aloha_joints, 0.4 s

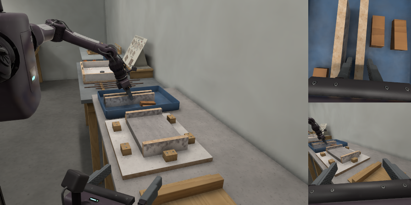R joints 22 112 -95 114 64 46 -104, 339 -374 181, 70 71 -7, 71 -69 11, 110. L joints 101 74 -123 87 -47 -2 -75, 540 477 32, 37 1 -93, 3 -100 0, 36. Torso joints 763. Base. Camera 259 -733 490, 31 88 -37, 95 -33 2
[1.763, 1.290, -2.145, 1.520, -0.815, -0.028, -1.302, 0.32, 0.386, 1.955, -1.665, 1.988, 1.126, 0.806, -1.820, 1.00, 0.763, 0.000, 0.000, 0.000]

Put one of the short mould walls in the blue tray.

[1.829, 1.319, -2.102, 1.568, -0.923, -0.040, -1.293, 0.43, 0.386, 1.955, -1.666, 1.988, 1.127, 0.807, -1.820, 1.00, 0.763, 0.000, 0.000, 0.000]
